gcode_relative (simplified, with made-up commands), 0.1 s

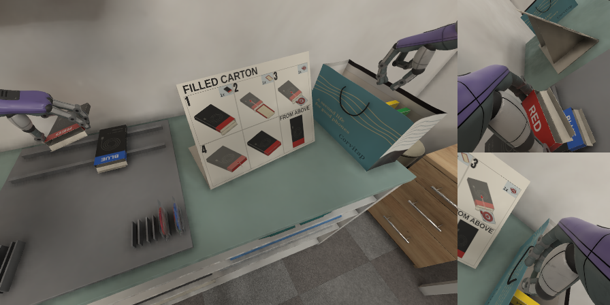R 453 -560 250, 2 0 -100, 100 10 2, 16, tips 15 31 124, 24 62 125, 6 63 125, -10 40 66. L 626 257 171, 15 -16 -98, -16 97 -18, 85, tips 14 4 125, 23 -96 126, 6 -97 125, -10 -43 56. Base. Head -19 49. Camera 166 -25 488, 62 -21 -76, -32 -95 0

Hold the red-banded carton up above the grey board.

T1 G91 G1 X-1.7 Y23.6 Z-2.1 A0.1 B-0.6 C2.3 S16.0
T1 M100 (thumb) 0.0 2.7 -0.8
T1 M100 (index) -0.9 -2.2 -0.7
T1 M100 (middle) 0.0 -1.3 -0.7
T1 M100 (ring) 0.0 1.0 -0.3
T2 G91 G1 X-0.8 Y17.0 Z4.2 A-2.3 B1.0 C1.8 S70.2
